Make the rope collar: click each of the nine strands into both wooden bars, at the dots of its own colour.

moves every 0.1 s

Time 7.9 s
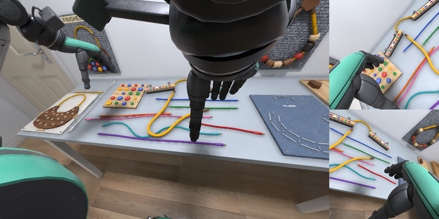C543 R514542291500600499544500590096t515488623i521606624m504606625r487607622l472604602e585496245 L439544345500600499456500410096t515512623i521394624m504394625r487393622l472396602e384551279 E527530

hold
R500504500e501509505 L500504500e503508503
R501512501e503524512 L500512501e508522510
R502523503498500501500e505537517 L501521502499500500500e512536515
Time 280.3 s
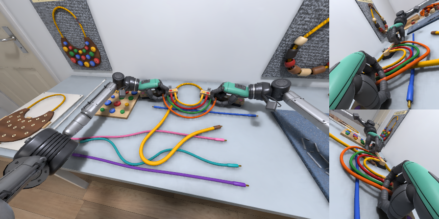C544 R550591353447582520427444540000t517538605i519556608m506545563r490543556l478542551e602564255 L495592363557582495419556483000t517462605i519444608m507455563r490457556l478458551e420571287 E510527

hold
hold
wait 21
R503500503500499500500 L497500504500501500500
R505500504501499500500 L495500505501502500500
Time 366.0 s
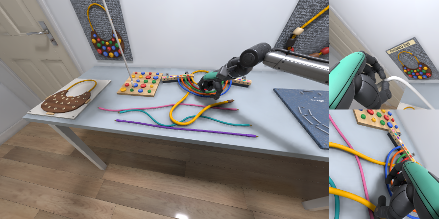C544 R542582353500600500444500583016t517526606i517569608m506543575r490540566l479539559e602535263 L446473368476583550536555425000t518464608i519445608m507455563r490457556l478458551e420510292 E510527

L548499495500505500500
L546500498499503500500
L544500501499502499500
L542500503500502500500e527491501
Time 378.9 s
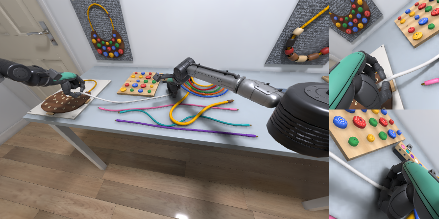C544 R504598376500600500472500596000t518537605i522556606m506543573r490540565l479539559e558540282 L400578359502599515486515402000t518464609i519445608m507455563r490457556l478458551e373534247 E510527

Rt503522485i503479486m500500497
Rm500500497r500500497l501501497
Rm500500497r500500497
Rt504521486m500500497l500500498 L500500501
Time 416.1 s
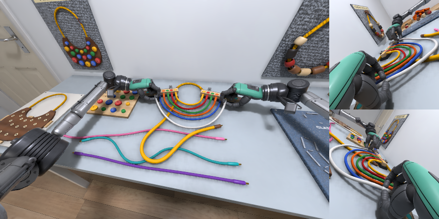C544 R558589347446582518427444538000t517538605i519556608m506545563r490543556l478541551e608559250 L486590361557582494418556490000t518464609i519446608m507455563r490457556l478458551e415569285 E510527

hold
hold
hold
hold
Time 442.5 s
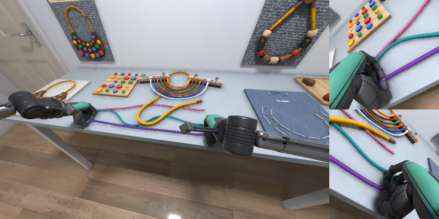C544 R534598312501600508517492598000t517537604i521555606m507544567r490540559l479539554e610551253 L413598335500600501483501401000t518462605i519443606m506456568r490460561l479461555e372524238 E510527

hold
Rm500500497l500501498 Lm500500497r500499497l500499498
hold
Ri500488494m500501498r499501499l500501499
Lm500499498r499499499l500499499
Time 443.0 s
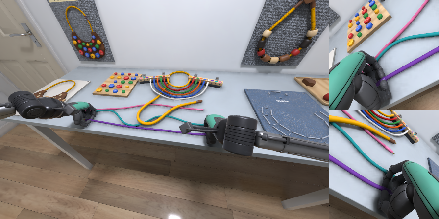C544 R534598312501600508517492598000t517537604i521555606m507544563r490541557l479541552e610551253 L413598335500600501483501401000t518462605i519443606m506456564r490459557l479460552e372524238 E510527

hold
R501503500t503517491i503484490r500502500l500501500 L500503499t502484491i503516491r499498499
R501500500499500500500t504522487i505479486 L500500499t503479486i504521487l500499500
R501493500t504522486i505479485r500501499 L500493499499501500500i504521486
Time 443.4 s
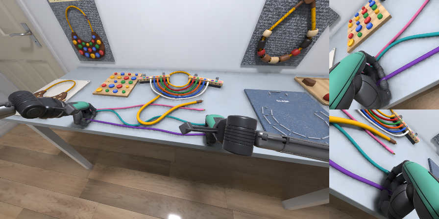C544 R534597312501600507517493598000t517537604i519555607m507545563r490543557l478542551e610551253 L413598334500600500483500401000t518462605i519443607m506455563r490457556l478459551e372524238 E510527

R502483500t504523486e502489501 L502483499t503478485i504522485
R502470500500499500500t504523485i505478483 L506470499500501500500i505522484
R504459501501498501500 L512459499501502499500t504477484
R505453502501497501500 L516453499501504498500i505523483
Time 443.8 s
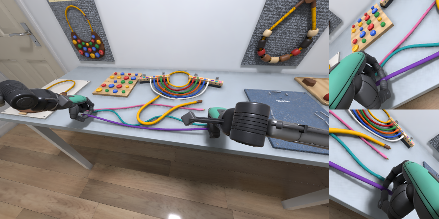C544 R535587312501600507516493598000t517538605i519555607m507545563r490543556l478542551e611546252 L415588334500600501481501402000t517462605i519444608m506455563r490457556l478458551e372522236 E510527

R506449503501496501500 L520449499501504498500
R507449502501495501500e506477495 L522449499501504498500
R507449502502495502500e505477494 L522449500501505498500
R507453503502494502500 L522453500501506497500
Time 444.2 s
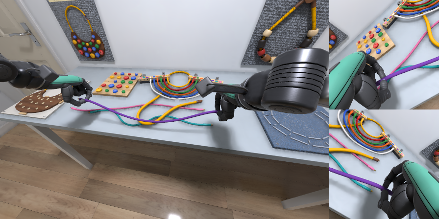C544 R538567313498600510510491599000t517538605i519555608m507545563r490543556l478542551e613537250 L424567334503600502475503403000t517462606i519444608m506455563r490457556l478458551e372522236 E510527

R508464503503492502500 L522464500502509496500
R508477503504488503500 L524478500503512495500
R508489503506485505500 L525489500504516493500
R509497503506483506500 L526496500504518492500
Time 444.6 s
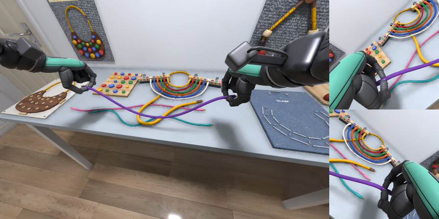C544 R540556315492599514495485599000t517538605i519555608m507545563r490543556l478542551e618535243 L433556334510599505461509409000t517462606i519444608m506455563r490457556l478458551e372526240 E510527

R510501503507482505500 L526500501505519492500
R509501504507481505500 L526501501505519492500
R509501504507481505500 L526501501505519491500
R509500504506482506500 L525500501505518491500
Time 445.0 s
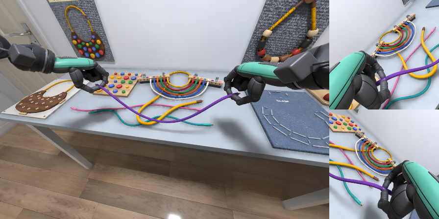C544 R543556316481596520471475592000t517538605i519555608m507545563r490543556l478542551e623538231 L444556335523597507440520423000t517462606i519444608m506455563r490457556l478458551e372530244 E510527

R509501503506482506500 L525500501505518491500
R509500504507482506500 L526500500505519492500
R509501504507481505500 L526501501505519492500
R509501504507481505500 L526501501505519492500
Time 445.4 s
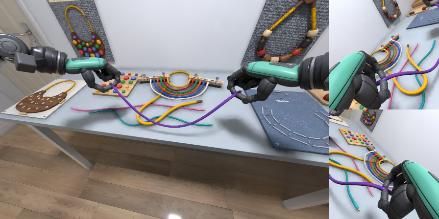C544 R546556318468592522452464580000t517538605i519555608m507545563r490543556l478542551e625539223 L455556335536593506425533442000t517462606i519444608m506455563r490457556l478458551e374537251 E510527

R509501504507481505500 L526501501505519491500
R510500504507482505500 L528500501505518491500
R510499505507482505500 L531500501505518492500e517525527
R510499505507481505500 L534500501505518492500e521524530
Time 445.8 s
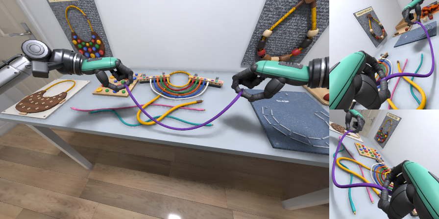C544 R550556320457588521437454562000t517538605i519555608m507545563r490543556l478542551e625542223 L467556335548588502418545466000t517462606i519444608m506455563r490457556l478458551e380547261 E510527

R511500505506481505500e496510513 L536500501505519492500e525523531
R511500505506483505500e496509513 L534501501504517493500
R508499503505487504500 L526499501503512494500
R504500501503492502500 L516500500502507496500
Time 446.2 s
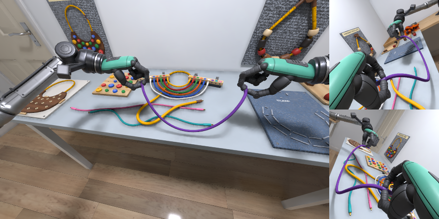C544 R554555321446583517428445542000t517538605i519555608m507545563r490543556l478542551e623545228 L481556335556583494417555487000t517462606i519444608m506455563r490457556l478458551e389555272 E510527

R502499500501496501500 L507499500
hold
L500500500500500500500
hold
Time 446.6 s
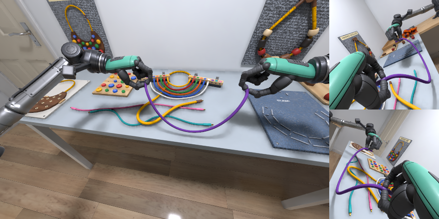C544 R554555322445582516427444539000t517538605i519555608m507545563r490543556l478542551e622546229 L483556335557582494418556490000t517462606i519444608m506455563r490457556l478458551e391556273 E510527

hold
hold
hold
hold
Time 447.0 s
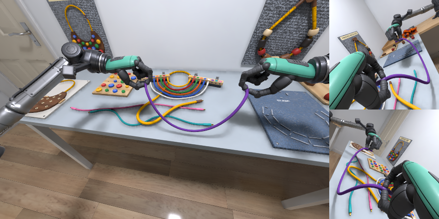C544 R554555322445582516427444539000t517538605i519555608m507545563r490543556l478542551e622546229 L483556335557582494418556490000t517462606i519444608m506455563r490457556l478458551e391556273 E510527

hold
hold
hold
hold
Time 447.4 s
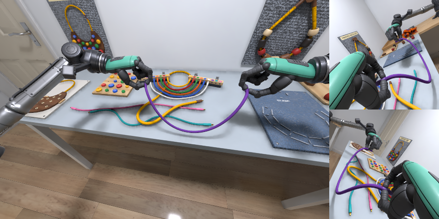C544 R554555322445582516427444539000t517538605i519555608m507545563r490543556l478542551e622546229 L483556335557582494418556490000t517462606i519444608m506455563r490457556l478458551e391556273 E510527

hold
hold
hold
hold
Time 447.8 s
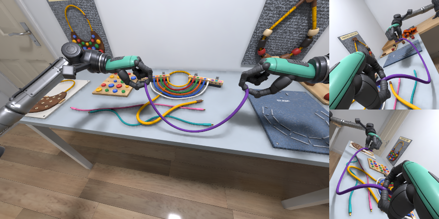C544 R554555322445582516427444539000t517538605i519555608m507545563r490543556l478542551e622546229 L483556335557582494418556490000t517462606i519444608m506455563r490457556l478458551e391556273 E510527

hold
B502501500
B507503500
B514507500
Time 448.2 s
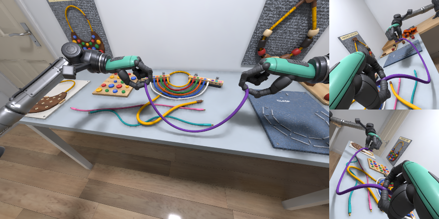C544 R554555322445582516427443539000t517538605i519555608m507545563r490543556l478542551e622546230 L483556336557582494418556490000t517462606i519444608m506455563r490457556l478458551e391556274 E510527

B521511500
B528514500
B533516500
B536517500
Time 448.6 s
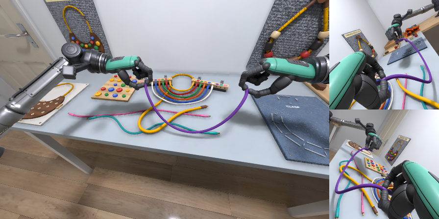C544 R554555322445582516427444539000t517538605i519555608m507545563r490543556l478542551e622546229 L483556335557582494418556490000t517462606i519444608m506455563r490457556l478458551e391556274 E510527

L500500500 B537518500
B536518500
B534517500
B530515500
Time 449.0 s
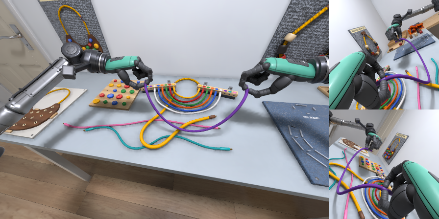C544 R554555322445582516427444539000t517538605i519555608m507545563r490543556l478542551e622546229 L483556335557582494418556490000t517462606i519444608m506455563r490457556l478458551e391556273 E510527

B526513500
B519509500
B511505500
hold
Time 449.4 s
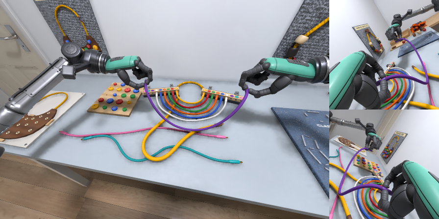C544 R554555321445582516427444539000t517538605i519555608m507545563r490543556l478542551e623546228 L483556335557582493418556490000t517462606i519444608m506455563r490457556l478458551e391556272 E510527

hold
hold
hold
hold
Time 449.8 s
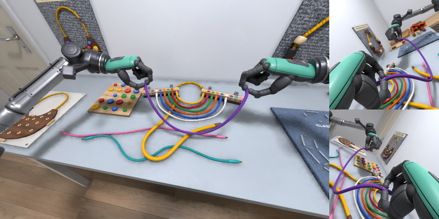C544 R554555322445582516427444539000t517538605i519555608m507545563r490543556l478542551e622546229 L483556335557582494418556490000t517462606i519444608m506455563r490457556l478458551e391556274 E510527

hold
hold
hold
hold
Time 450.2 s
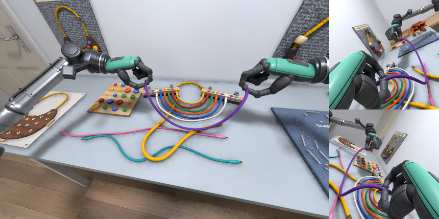C544 R554555322445582516427444539000t517538605i519555608m507545563r490543556l478542551e622546229 L483556335557582494418556490000t517462606i519444608m506455563r490457556l478458551e391556273 E510527

hold
hold
hold
hold
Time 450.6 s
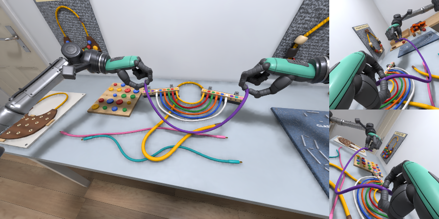C544 R554555322445582516427444539000t517538605i519555608m507545563r490543556l478542551e622546229 L483556335557582494418556490000t517462606i519444608m506455563r490457556l478458551e391556273 E510527

hold
hold
hold
hold
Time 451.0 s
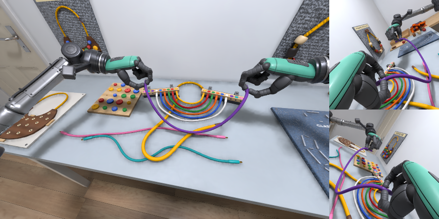C544 R554555322445582516427444539000t517538605i519555608m507545563r490543556l478542551e622546229 L483556335557582494418556490000t517462606i519444608m506455563r490457556l478458551e391556273 E510527

hold
hold
hold
hold
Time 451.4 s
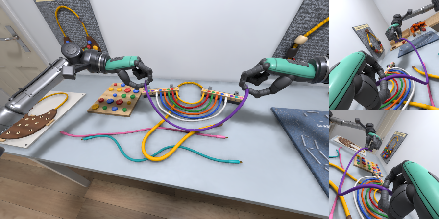C544 R554555322445582516427444539000t517538605i519555608m507545563r490543556l478542551e622546229 L483556335557582494418556490000t517462606i519444608m506455563r490457556l478458551e391556273 E510527

hold
hold
hold
hold
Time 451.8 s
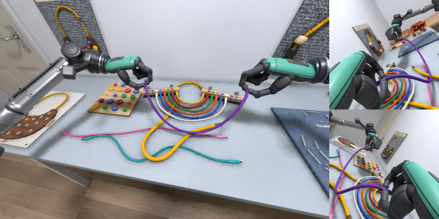C544 R554555322445582516427444539000t517538605i519555608m507545563r490543556l478542551e622546229 L483556335557582494418556490000t517462606i519444608m506455563r490457556l478458551e391556273 E510527

hold
R501503502 L500503503
R502508506 L500508506
R505517512 L500517513
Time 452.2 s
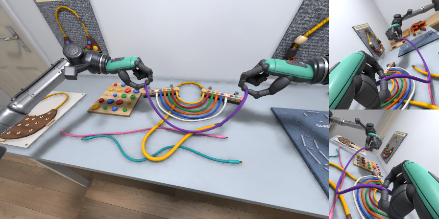C544 R555556323445582516427444539000t517538605i519555608m507545563r490543556l478542551e622547230 L483557337557582494418556490000t517462606i519444608m506455563r490457556l478458551e392556274 E510527

R507524517 L500524518
R509532522 L500531524
R510536526 L500535528
R511538528 L500538530
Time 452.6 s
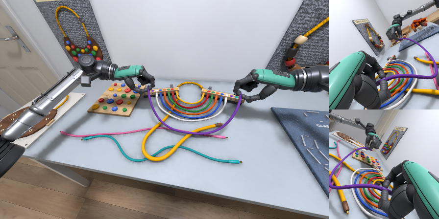C544 R558568331445582516427443539000t517538605i519555608m507545563r490543556l478542551e619552236 L483569345557582493418556490000t517462606i519444608m506455563r490457556l478458551e398561278 E510527

R511538528e486513522 L500538530
R510536526 L499535528
R509532523501500499500 L499531525e522503514
R507525518 L499525520501500500500
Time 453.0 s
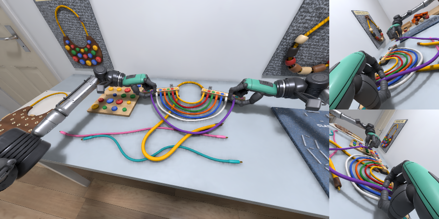C544 R562583342445582516427443539000t517538605i519555608m507545563r490543556l478542551e612557245 L482584357557582493418556490000t517462606i519444608m506455563r490457556l478458551e407565283 E510527

R506518513 L499519514
R504511508 L500512509
R503506504 L500506505
R501502502
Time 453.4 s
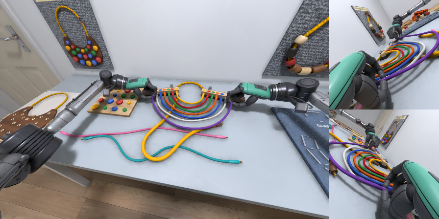C544 R564589346445582516427444539000t517538605i519555608m507545563r490543556l478542551e609559249 L482590361557582494418556491000t517462606i519444608m506455563r490457556l478458551e412565286 E510527

hold
L500499500
hold
hold
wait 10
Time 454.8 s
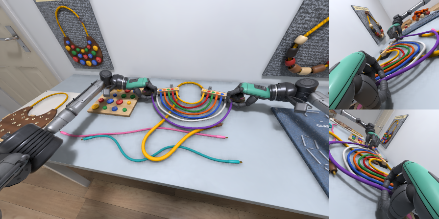C544 R564589346445582516427444539000t517538605i519555608m507545563r490543556l478542551e609559249 L482590361557582494418556491000t517462606i519444608m506455563r490457556l478458551e412565286 E510527

hold
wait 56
R500503501501504499500 L500504501
R501507503503507498500 L500507503500499500500
R502507503503506499500 L500507503
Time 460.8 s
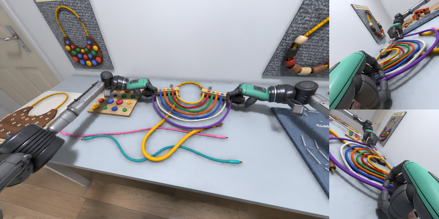C544 R564591347448583521428444541000t517538605i519555608m507545563r490543556l478542551e610560247 L482592362557582494418556490000t517462606i519444608m506455563r490457556l478458551e413565286 E510527

R502504503 L499503504
R502501504500501500500 L499501504
R501500504 L499500504
R502499505 L500500505
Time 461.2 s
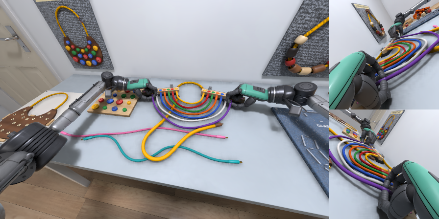C544 R565591349448582522429444542000t517538605i519555608m507545563r490543556l478542551e609561248 L482592364557582494418556490000t517462606i519444608m506455563r490457556l478458551e415565287 E510527

R502499505 L500500506
hold
L499500504
hold
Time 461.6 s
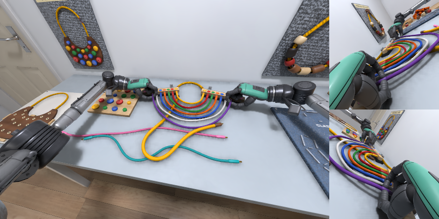C544 R565591350448582522429444542000t517538605i519555608m507545563r490543556l478542551e608561249 L482592365557582494418556491000t518462606i519444608m506455563r490457556l478458551e416565289 E510527

hold
hold
hold
hold
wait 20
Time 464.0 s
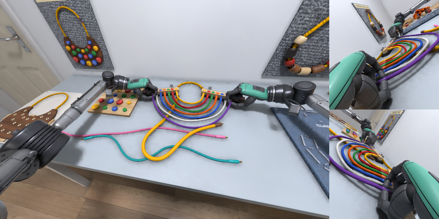C544 R565591350448582522429444542000t517538605i519555608m507545563r490543556l478542551e608561249 L482592365557582494418556491000t518462606i519444608m506455563r490457556l478458551e417565289 E510527

R504501503501499499500 L497501504501501500500
R506501504502498499500 L495501505502502500500
R507501505502499499500 L494501507502501500500
R507500505502501499500 L494501508502499501500
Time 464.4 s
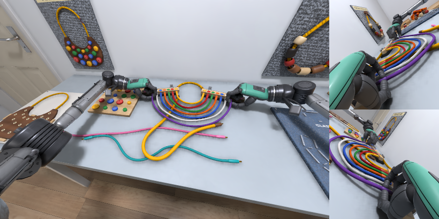C544 R566592350448583523427444539000t517538605i519555608m507545563r490543556l478542551e608561251 L481593366557582495418557494000t518462606i519444608m506455563r490457556l478458551e418564290 E510527

R506499505502502499500 L496500507502498501500
R504499506502502499500 L497499507502497500500t503476483i505524481
R503499507501502499500t504524484i505477481 L499499507502497500500
R502500507501502499500 L500500508
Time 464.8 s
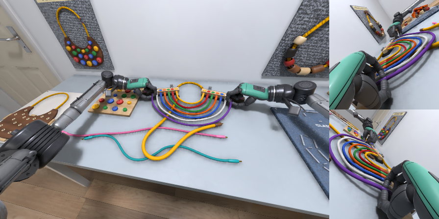C544 R566591351450583526427444539000t517538605i519555608m507545563r490543556l478542551e608561250 L481592366556583499417556494000t519461606i519444609m506455563r490457556l478458551e417565289 E510527

R502501507501502499500 L500502508502498500500
R504502507502502499500 L499503508
R506502506 L497504507501498500500
R507502505502502500500 L495503507501497500500
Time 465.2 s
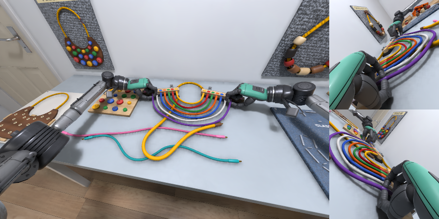C544 R566592351451583528427444538000t518538605i519555608m507545563r490543556l478542551e608561250 L482593367556583501418556495000t519461606i519444609m506455563r490457556l478458551e416565289 E510527

R507501506501503499500 L494502508502497500500
R508499506501503499500 L494500508
R507499507501503499500 L496500508501498501500
R505500507 L498500508501498501500
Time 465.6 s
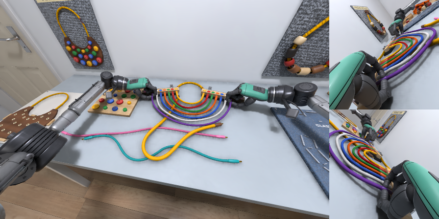C544 R567592351453583531427444539000t518538605i519555608m507545563r490543556l478542551e609561248 L481593367556583504417556495000t519461606i519444609m506455563r490457556l478458551e415566288 E510527

R505499506501502500500
hold
L498501506
hold
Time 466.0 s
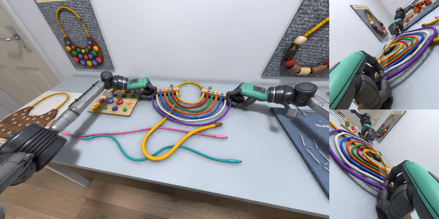C544 R567592352453582532427444539000t518538605i519555608m507545563r490543556l478542551e609562248 L481593367556583505417556495000t519461606i519444609m506455563r490457556l478458551e415566288 E510527

R504500505
R503500503t503520487i504479485l500500499 L498500504t502479486i504522484m500499499r500500499l500500499
R501500501500500500500t502516490i503482488m500501499r500501499 L499500502500500500500t501483489i503518487r500499499
R500500499t502512494i503486492l500501499 L499500500t500487493i502515491m500499499r500499498
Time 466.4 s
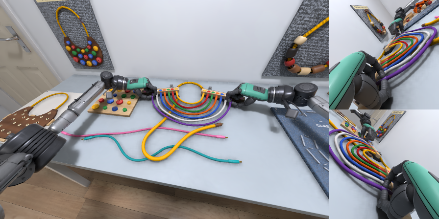C544 R567592351453582532427444539000t517538605i519555608m507545562r490543555l478542550e610562247 L481593367556583505417556495000t519461606i519444609m506455562r490457555l478458550e414566287 E510527

R500500498t501508497i501490495 L499500499t500492496i502510494r500499499
R500500498t501507497i501492495m500500501l500500501 L499500499t500493496i501509495m500500501r500501500
Rt501502499i501498497m500499505r500499502l501498502 Lt499498498i499503497m500501505r500500503l501501503
Rt501497500i500504499m500499507r500496506l502496505 Lt499504500i497497498m500501507r500503508l501503507
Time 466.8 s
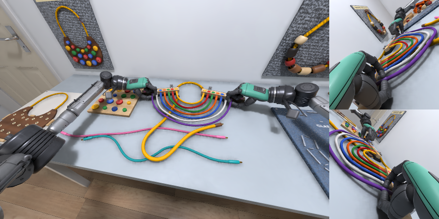C544 R567592350453583532427444539000t516537606i518557608m507545565r490543556l478541551e610561246 L481592366556583505417556494000t518463606i519443609m506455565r490457557l478459552e413566286 E510527

Rt501495500i499506499m500498510r500497507l501498505 Lt499506501i498494499m500502510r500503509l501503509
Rt501494501i499505500m500499508r500499506l501499507 L500500500t499506501i499494499m500501508r500502507
Ri499504500m500500502r500500503 Lm500502504r500501504l500500503
Rt500499501m499500502r500500502 Lt500501499i500499500m500500502r500500502
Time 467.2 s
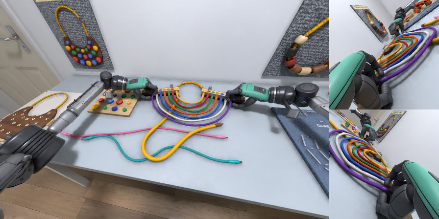C544 R567592350453582532427444539007t518531607i518563608m507544572r490540563l479539559e610561246 L481593366556583505417556494007t517469607i518437608m506457573r490460566l478461560e413566286 E510527

Rr500500502
R501499499i500499500r500500502 L499498499i500501500
R502497498m500500501r500500502 L498497499
R502492495e506493495 L496492497
R502486490 L494487492
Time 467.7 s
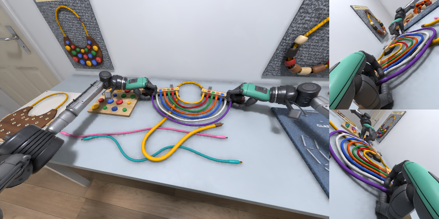C544 R567591349453582532427444539006t517532607i518563608m506543574r490540566l479539559e611561245 L480591366556583505417556495006t517468606i518437608m506457574r490460566l478461560e412566286 E510527

R501482485500501499500 L491482488500498501500e478495490
R500481482499503499500 L489481484499496501500e471495484
R497484482497505499500 L487483484498491501500
R495489484495508499500 L486489486497487501500
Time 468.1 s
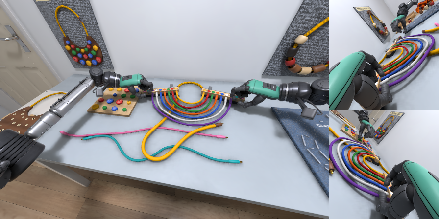C544 R567583343456584532428445543006t517532607i518563608m506543574r490540566l479539559e617556238 L476584361554584507417555489006t517468606i518438608m506457574r490460566l478461560e402564280 E510527

R494493488494510498500 L485493489496483502500
R494496491494512497500 L484496491496481502500
R494497493493512497500 L483497492496480503500
R494498493493513497500 L483498493496480503500
